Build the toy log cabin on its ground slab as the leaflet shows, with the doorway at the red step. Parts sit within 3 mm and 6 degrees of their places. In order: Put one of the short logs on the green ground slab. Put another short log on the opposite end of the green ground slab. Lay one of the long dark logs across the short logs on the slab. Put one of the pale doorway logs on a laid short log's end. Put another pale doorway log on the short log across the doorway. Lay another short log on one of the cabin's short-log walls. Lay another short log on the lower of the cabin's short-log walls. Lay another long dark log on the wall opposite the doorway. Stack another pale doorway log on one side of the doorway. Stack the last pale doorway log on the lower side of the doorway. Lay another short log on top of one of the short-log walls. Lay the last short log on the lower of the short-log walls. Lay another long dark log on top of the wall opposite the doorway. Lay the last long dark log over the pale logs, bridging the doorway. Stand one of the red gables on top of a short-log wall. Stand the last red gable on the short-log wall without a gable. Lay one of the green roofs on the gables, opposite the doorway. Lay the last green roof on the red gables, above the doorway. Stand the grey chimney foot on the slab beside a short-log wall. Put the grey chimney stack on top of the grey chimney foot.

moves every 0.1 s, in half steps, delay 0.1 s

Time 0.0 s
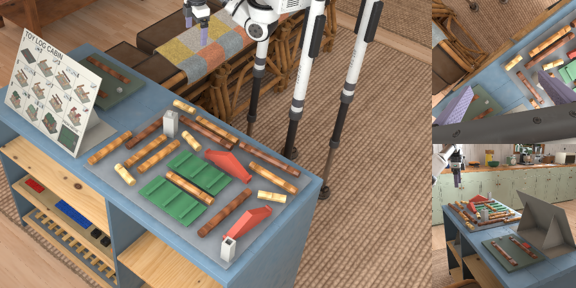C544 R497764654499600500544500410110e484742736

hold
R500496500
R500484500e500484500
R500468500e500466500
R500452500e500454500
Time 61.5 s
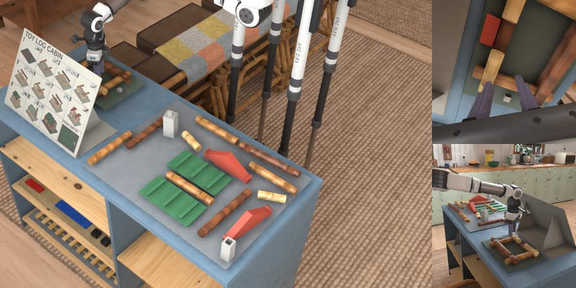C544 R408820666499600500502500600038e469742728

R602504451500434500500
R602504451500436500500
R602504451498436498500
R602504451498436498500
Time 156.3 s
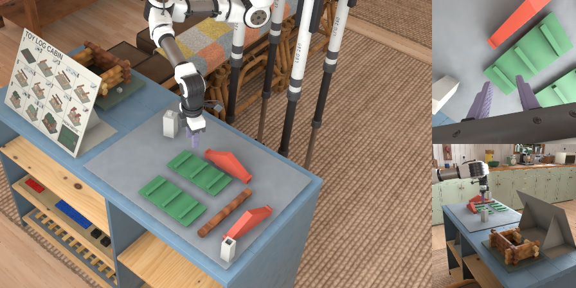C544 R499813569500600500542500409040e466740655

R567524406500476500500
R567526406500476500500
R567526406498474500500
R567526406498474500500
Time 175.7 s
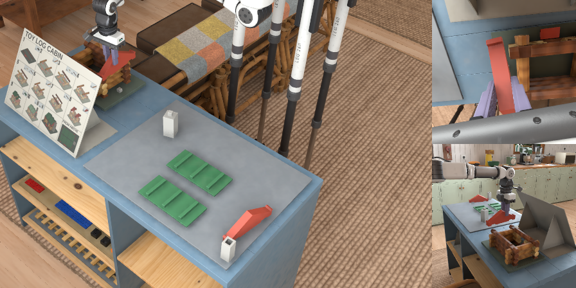C544 R418798659501600499417501556024e473734731

R472530521502510502500
R488522508
hold
hold
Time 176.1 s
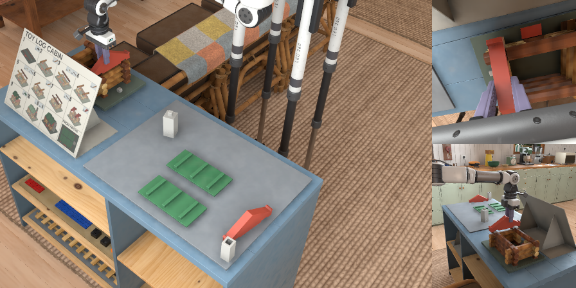C544 R411803666500600500422500563024e473736732

hold
R500506498
R500512498
R500516498500502500500
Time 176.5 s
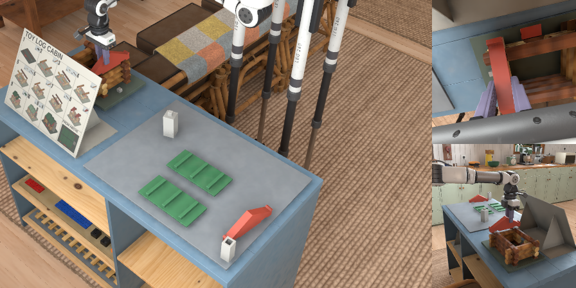C544 R411804665500600500422500563024e472737732

R502514498
R502514500
R500514500
R500508500
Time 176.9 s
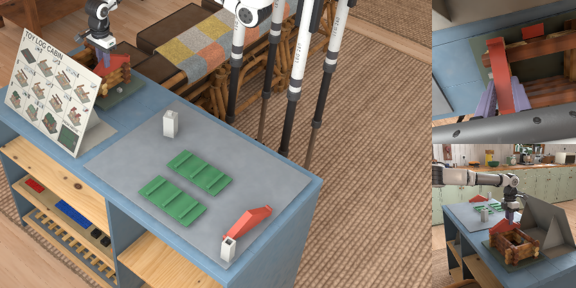C544 R411806665499600500423500564024e472738732

hold
hold
R500494500
R500484500
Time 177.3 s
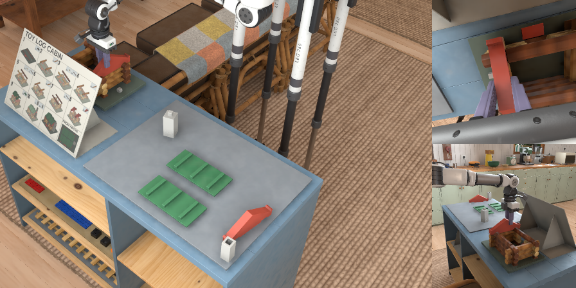C544 R411806665499600500423499564024e472738732

R498478500
R498480500500498498500
hold
R500496500500498500500
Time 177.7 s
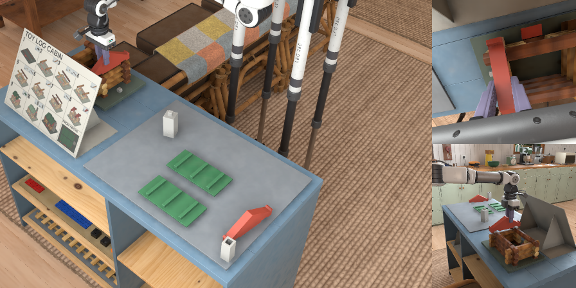C544 R411803665500600500422500563024e472737731

hold
hold
hold
hold
R500506500
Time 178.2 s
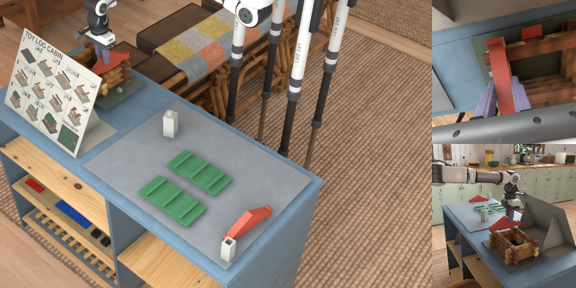C544 R411803665500600500422500563024e472736731

R500512498
R502514498
R502512500
R500514500
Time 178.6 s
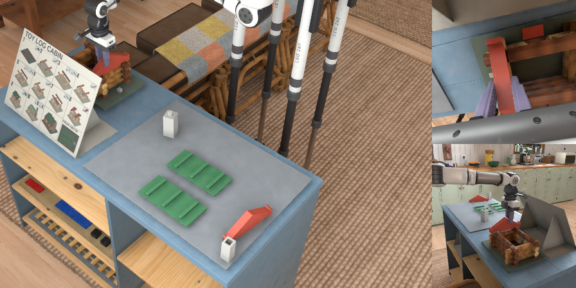C544 R411805665500600500422500563024e472737731

R500516500
R500516502
hold
hold
R500506500
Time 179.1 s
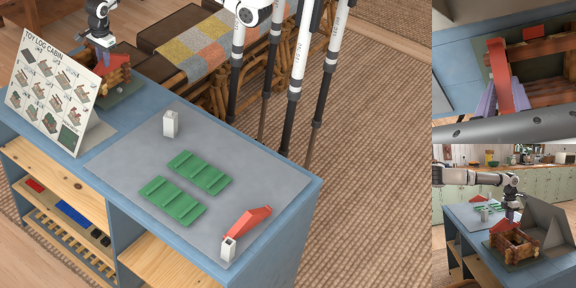C544 R411805665500600499422500563024e472738732

R500498500
R500496502504502501500
R500498502
R500502502
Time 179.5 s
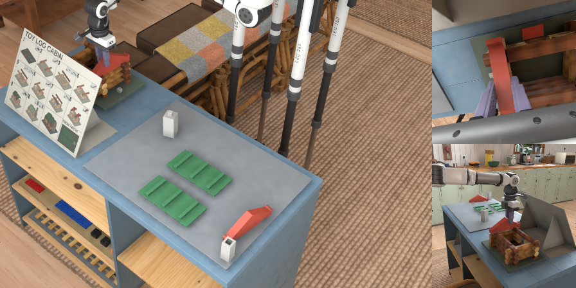C544 R411805665500600500422499563024e472737731

R500506500
R500510500
R500512500
hold
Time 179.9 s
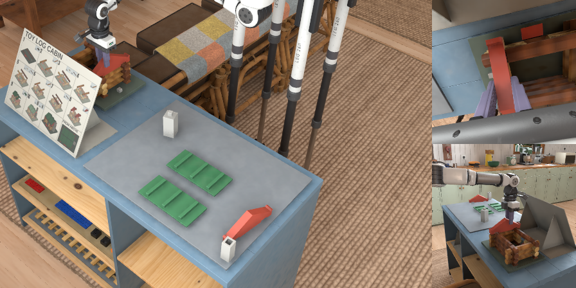C544 R411806665499600501423499563024e472738731

hold
R500506500500500500513
hold
hold
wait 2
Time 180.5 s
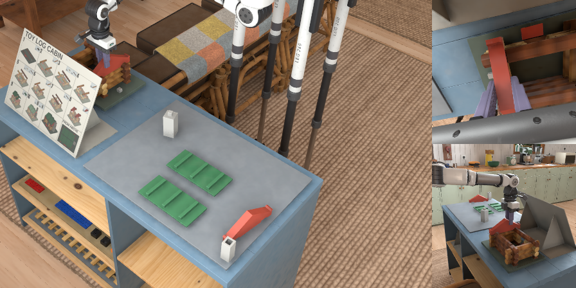C544 R411806665499600501423498563024e472738731

hold
R500486500
R500466500
R501444496
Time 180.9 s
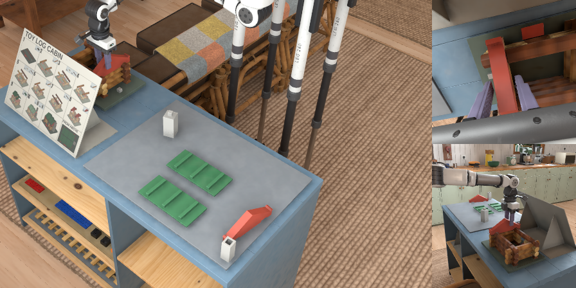C544 R411807665499600501423499563037e472738731

R507432493
R522440479
R544466459500502500500
R562490438500504500500
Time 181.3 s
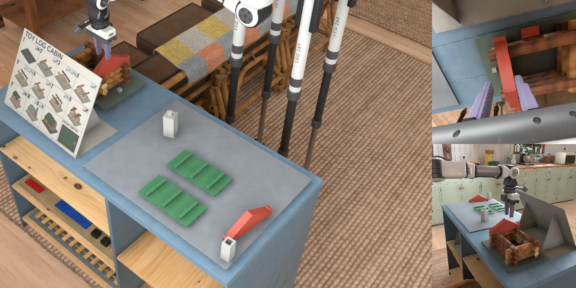C544 R413794663499600501423499563037e473732731

R574504426
R581508421500504500500
R583512419500504498500
R584514417500504498500
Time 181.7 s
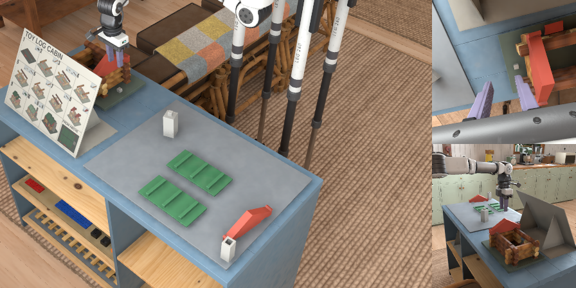C544 R427794649498600501424498565037e472728727

R583514419500504498500
R583514419500504500500
R583514419500504500500
R583514419500504500500e479502435
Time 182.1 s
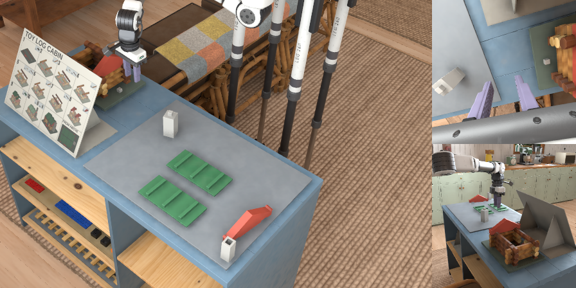C544 R444797631499600501426499568037e469726717

R583512419
R581512419498504498500
R583512419500504498500
R583514419500504500500
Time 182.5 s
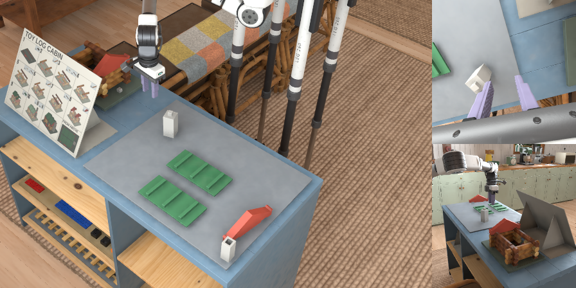C544 R461800614499600501428499569037e465726703

R584512417500504500500
R581512419
R581512419500504500500
R583514419
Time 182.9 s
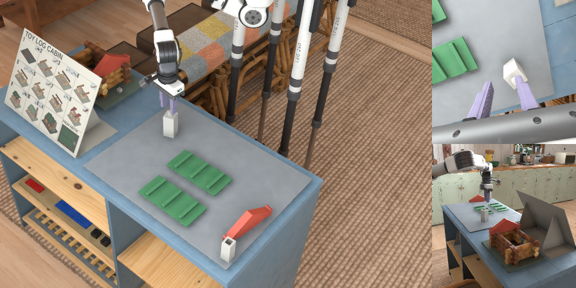C544 R480803595499600501430499572037e463726679

R584514417500504500500
R583512419
R583512419498504500500
R583512419498504500500
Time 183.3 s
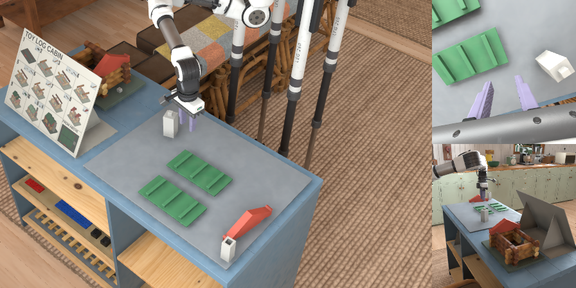C544 R495805579499600501432499573037e466728662

R581514419500504500500
R584514417500504500500
R583514419498504500500
R581512419498504500500
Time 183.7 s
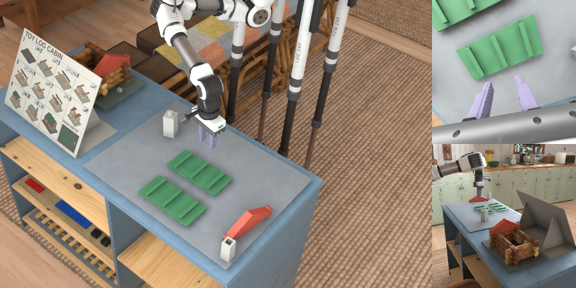C544 R512808562500600501434499575037e474731642

R581512419
R573512430500504500500
R556510445
R534506465
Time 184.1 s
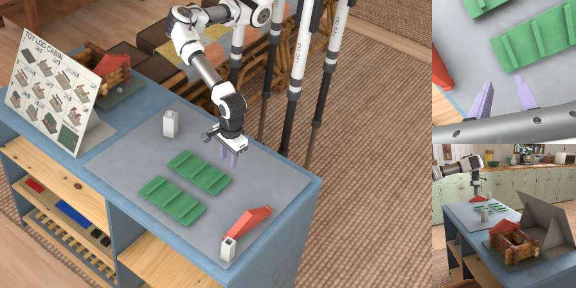C544 R528810546500600501436499577037e487735624

R515502484
hold
R500500500
hold
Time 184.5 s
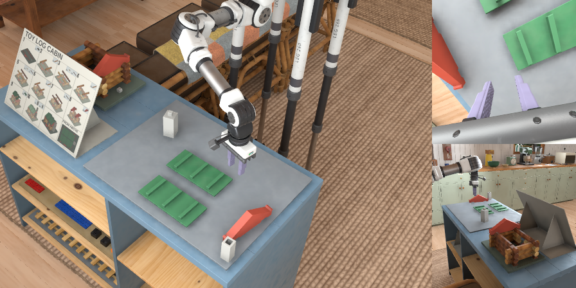C544 R533811541500600500437500577037e491737620

B503502501
B512509502
B525518505
B537526508
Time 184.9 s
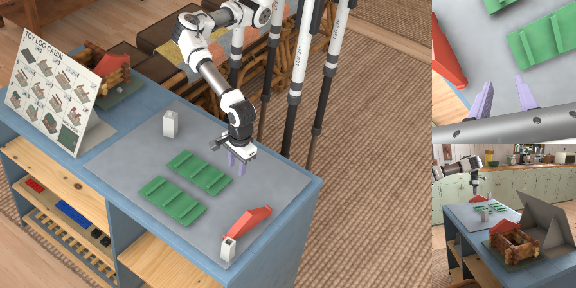C544 R533810538500600500436500577037e491737618

B545532510
B548534510
B546533509
B539528508
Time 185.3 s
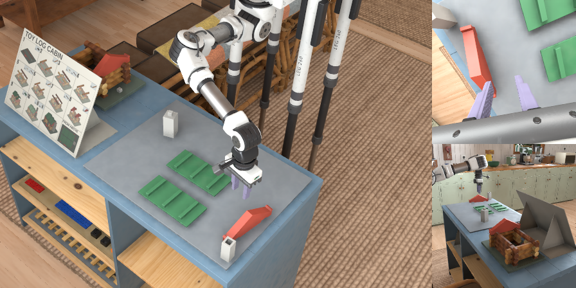C544 R536811514500600500434500575037e492737594

B528520505
B515511503
hold
hold
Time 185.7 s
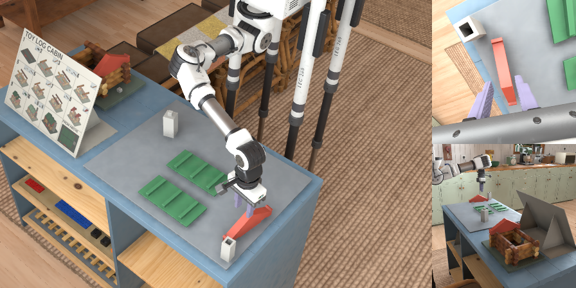C544 R537811500500600500433500574037e493737577

hold
hold
hold
hold
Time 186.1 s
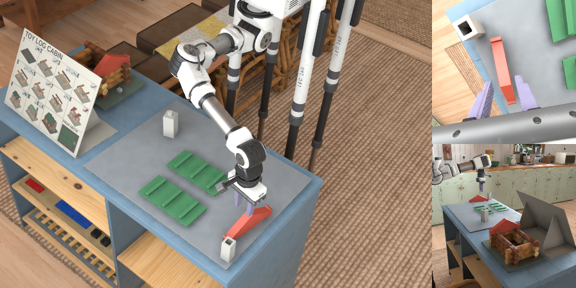C544 R537811501500600500433500574037e493737578

R500504500
R502524498
R504548499
R504566501
R502570500
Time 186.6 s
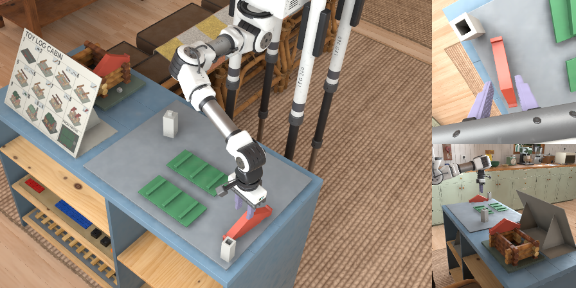C544 R538815500500600500433500574037e493739577

R502556500
R500536500
R500516500
hold
